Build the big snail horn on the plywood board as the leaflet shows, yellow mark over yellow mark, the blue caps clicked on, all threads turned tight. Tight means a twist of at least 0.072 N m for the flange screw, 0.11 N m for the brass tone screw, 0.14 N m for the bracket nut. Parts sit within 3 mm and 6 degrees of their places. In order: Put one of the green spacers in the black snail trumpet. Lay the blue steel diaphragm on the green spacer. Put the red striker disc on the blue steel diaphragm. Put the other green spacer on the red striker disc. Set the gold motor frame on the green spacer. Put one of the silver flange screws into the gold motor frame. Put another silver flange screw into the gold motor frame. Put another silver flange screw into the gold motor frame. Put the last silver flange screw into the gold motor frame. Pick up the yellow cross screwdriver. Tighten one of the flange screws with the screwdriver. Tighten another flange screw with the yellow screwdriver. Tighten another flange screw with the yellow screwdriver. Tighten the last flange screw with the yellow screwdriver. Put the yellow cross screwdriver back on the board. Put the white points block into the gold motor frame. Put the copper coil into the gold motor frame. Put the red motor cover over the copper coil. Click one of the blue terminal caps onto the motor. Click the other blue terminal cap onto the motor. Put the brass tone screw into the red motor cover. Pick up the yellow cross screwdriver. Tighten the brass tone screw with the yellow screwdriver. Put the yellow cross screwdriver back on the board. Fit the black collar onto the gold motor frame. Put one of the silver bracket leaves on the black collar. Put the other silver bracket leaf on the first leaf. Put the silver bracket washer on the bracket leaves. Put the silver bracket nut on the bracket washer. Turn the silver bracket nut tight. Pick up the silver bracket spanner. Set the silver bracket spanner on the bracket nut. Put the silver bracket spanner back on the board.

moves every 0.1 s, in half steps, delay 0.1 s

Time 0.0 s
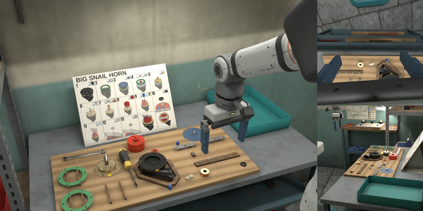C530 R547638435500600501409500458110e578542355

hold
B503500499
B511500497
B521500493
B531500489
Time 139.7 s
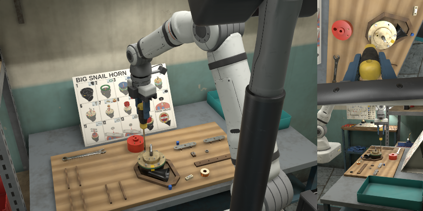C530 R489653501501600501561500420032e536554432

R500508500
hold
hold
hold
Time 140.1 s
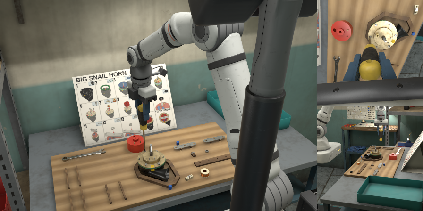C530 R488655501501600501560500420032e535554433

R503502499500544500500
R503502499500590500500
R503502499500616500500
R497502501499618497500
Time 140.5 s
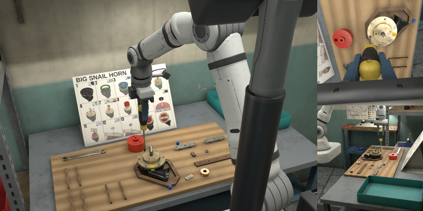C530 R489655501501600501525501403032e535554433

R498502499499618497500
R500502500498618499500
R501502498500618500500
R500502500498616499500
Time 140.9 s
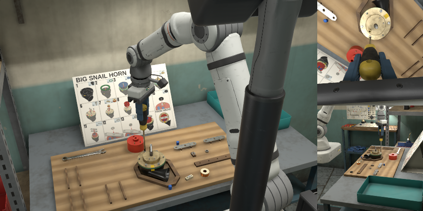C530 R489655501501600500446500416032e535554433

R500502500498616499500
R500502500498618499500
R499502497500618500500
R499502497500618500500
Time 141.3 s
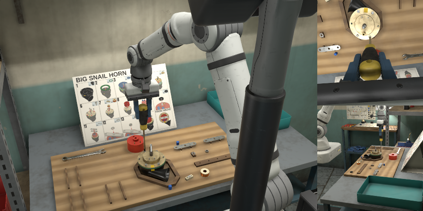C530 R489655501500600499402500482032e535554433

R501502498499618502500
R501502498499618502500
R500502500497618501500
R500502500497616501500
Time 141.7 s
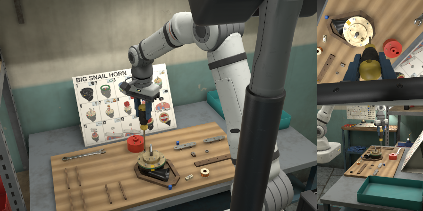C530 R489655501499600500420500560032e536554433

R501502498499616502500
R497502498500618500500
R497502498500618500500
R497502498500618500500
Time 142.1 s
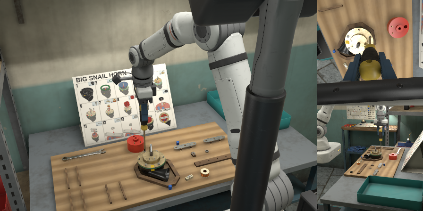C530 R489655501499600501489499599032e536554433

R500502500499618502500
R499500502499610502500
R499492502499572502500
R497484501500522500500
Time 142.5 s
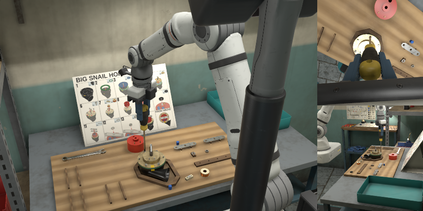C530 R489655501500600501562500579032e536554433

R501484498501456503500
R503492499501406503500
R501498503499380502500
R499498502500374500500
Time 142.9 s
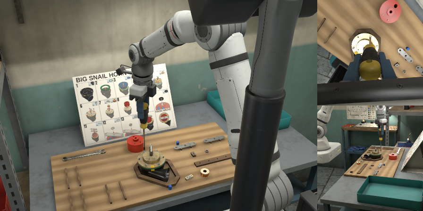C530 R489653501498600501529500596032e537553432

R498498499500374500500
R501498496502374501500
R498498499500374500500
R500500500500374500500
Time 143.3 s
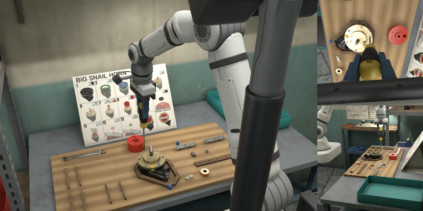C530 R488653501499600500445500584032e536554432

R502500501499374502500
R504500501499374502500
R501498498500374500500
R500500500500374500500
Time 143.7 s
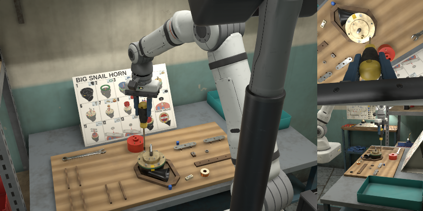C530 R489653501499600499401500511032e536554433

R498500499500372500500
R500500500500372500500
R498500499500374500500
R498500499500374500500
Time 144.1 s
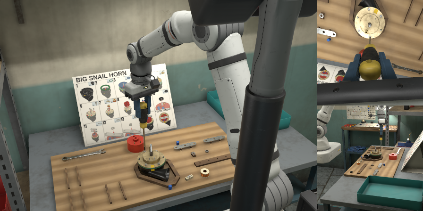C530 R488653501501600499429500430032e535554433

R502498501499374502500
R502498501499374502500
R502498497502374501500
R501500498502374501500
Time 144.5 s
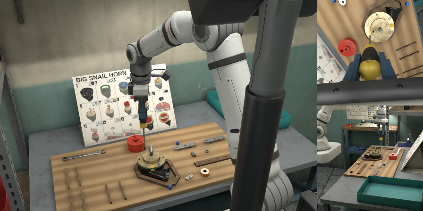C530 R489653501501600500509500400032e535554433

R500498500500374500500
R499500502500382500500
R497510501500422500500
R498516499
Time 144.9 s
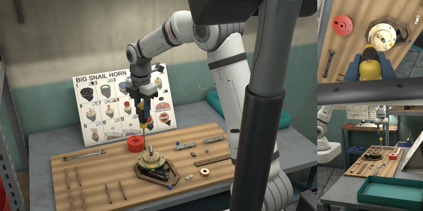C530 R488653501501600501580500439032e536554432

R500512500500494500500
hold
hold
R502502501500548500500
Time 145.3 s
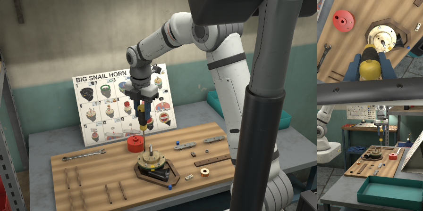C530 R488655501501600501583500445032e535554433

R502502501500598500500
R503502499500624500500
R499502497501628498500
R499502497501628498500
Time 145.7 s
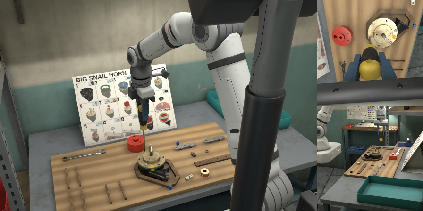C530 R489655501501600501534500406032e535554433

R500502500498628499500
R502502501497626501500
R502502501497626501500
R500502500498626499500
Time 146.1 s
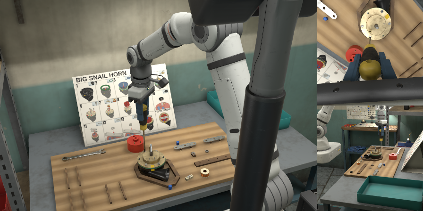C530 R489655501501600500449500414032e535554433

R501502498498628499500
R498502499498628499500
R501502496500626500500
R499502494500626500500
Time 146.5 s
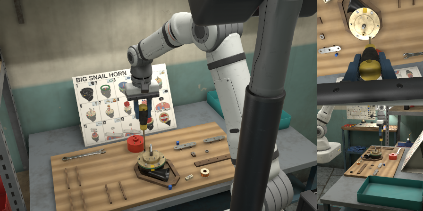C530 R488655501500600499401500486032e535554433

R502502497499626502500
R498502499497628501500
R497502501497628501500
R497502501497626501500
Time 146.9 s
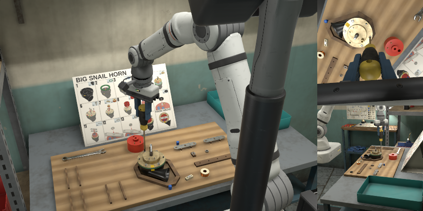C530 R489655501500600500426500567032e536554433

R498502499499626502500
R500502500499626502500
R500502500499626502500
R501502498501626503500
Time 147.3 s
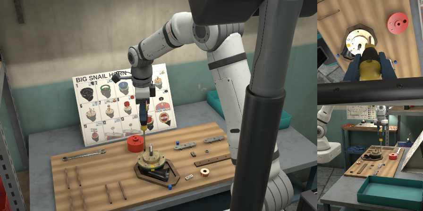C530 R489655501499600500505500600032e536554433

R498500496502620501500
R497492501500578500500
R499484502499524502500
R499484502499456502500
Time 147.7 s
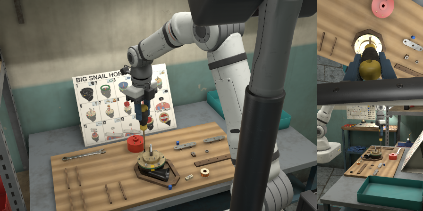C530 R488654501500600501565500576032e536554432

R504492498501406503500
R498498499500380500500
R500500500500376500500
R500498500500374500500
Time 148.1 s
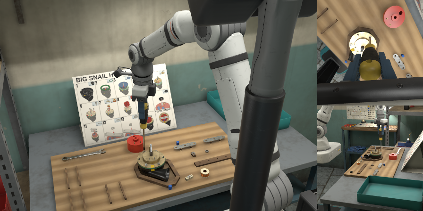C530 R488653501499600500508500600032e536553432

R502498501499374502500
R498498499500374500500
R498500499500374500500
R498500499500372500500
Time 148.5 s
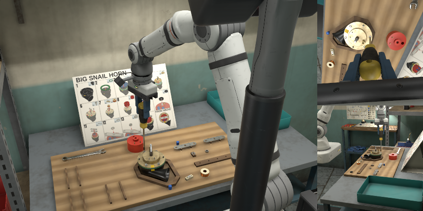C530 R488653501499600499428500570032e536554432

R503500502499374502500
R503500502499374502500
R501500498500374500500
R498498499500372500500
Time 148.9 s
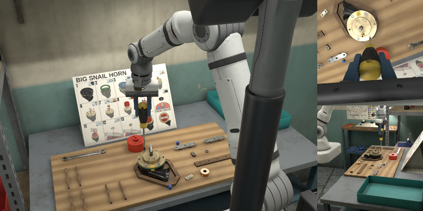C530 R489653501500600498401500489032e536554433

R498498499500374500500
R502500501499374502500
R503500499501374503500
R502498497502374501500
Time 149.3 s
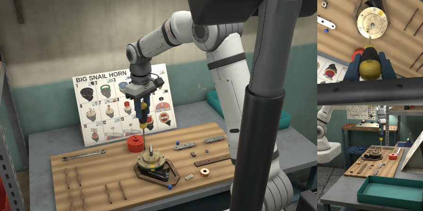C530 R488653501501600499446500416032e535554433

R501498498502374501500
R500498500500374500500
R499500502500374500500
R499500502500372500500
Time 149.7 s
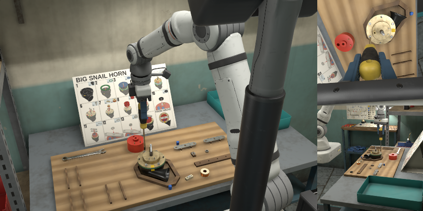C530 R489653501501600500530500405032e536554432

R498500499500380500500
R498508499500422500500
R501516498502468501500
R501514498
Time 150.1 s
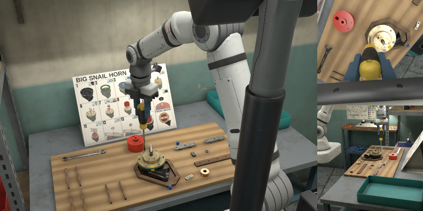C530 R488654501501600501583500444032e535554432

hold
hold
hold
R499502502498550499500
R501502503498598499500
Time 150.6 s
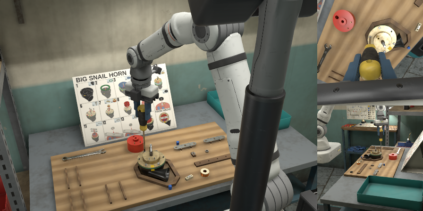C530 R488655501501600502583500445032e535554432

R501502498500624500500
R503502499500626500500
R504502498500628500500
R500502500498628499500
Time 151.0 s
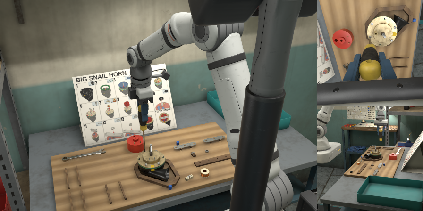C530 R488655501501600501523501403032e535554433

R501502498498626499500
R501502498498626499500
R501502498498626499500
R499502497498626499500
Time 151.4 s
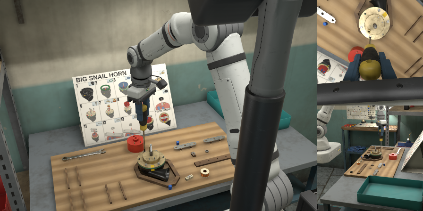C530 R489655501500600500439500421032e535554433

R499502497498626499500
R501502498497628501500
R500502500497628501500
R500502500497626501500
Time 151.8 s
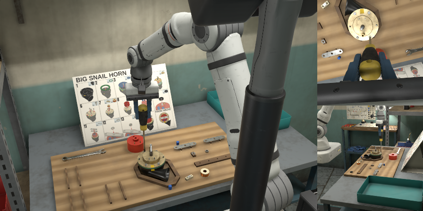C530 R489655501500600500400500496032e535554433

R500502500497626501500
R500502500497626501500
R499502497499626502500
R498502496500626500500
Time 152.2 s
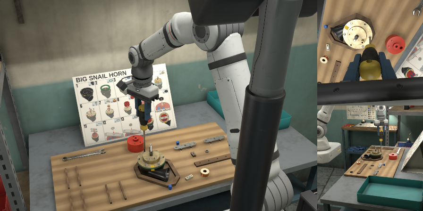C530 R489655501499600500434500575032e536554433

R498502496500626500500
R498502499499628502500
R500502500499628502500
R500500500499618502500
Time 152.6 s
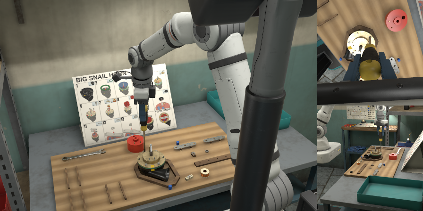C530 R489655501499600501516499599032e536554432

R500492500499576502500
R500484500499524502500
R498484499500458500500
R499492502500406500500
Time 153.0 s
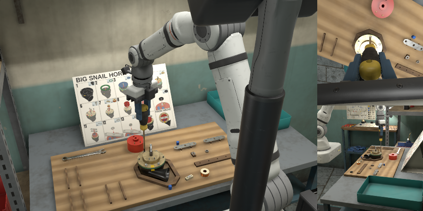C530 R489654501499600501565500576032e536553432

R499498502500378500500
R502500501499374502500
R499498497500374500500
R498498499500374500500
